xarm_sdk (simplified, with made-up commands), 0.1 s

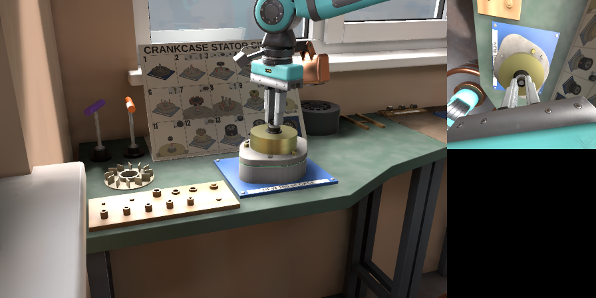R 627 -180 132, 0 0 -100, 73 -68 0, 16. Base. Camera 611 691 396, 14 -92 -36, -99 -14 -1
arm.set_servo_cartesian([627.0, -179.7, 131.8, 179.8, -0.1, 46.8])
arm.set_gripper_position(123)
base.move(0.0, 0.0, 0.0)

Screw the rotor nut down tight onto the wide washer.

arm.set_servo_cartesian([626.8, -180.0, 132.8, 179.8, -0.1, 13.8])
arm.set_gripper_position(0)
